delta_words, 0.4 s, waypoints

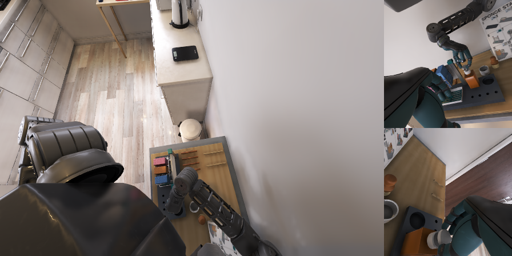R -89 720 -80, -29 95 8, -25 0 -97, 26, tips 14 25 125, 24 66 126, 7 65 126, -10 40 66. L -343 644 -129, 20 98 5, -82 20 -53, 52, tips 15 -13 125, 23 -81 126, 7 -80 125, -10 -40 66. Base. Camera 888, 0 92 39, 100 0 0

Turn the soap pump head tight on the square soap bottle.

R right 1 down 1 near 1 cw 27 close 17t502516496i499491498m499494498r500500497 L right 0 open 1m500501500r500500500 B500500500
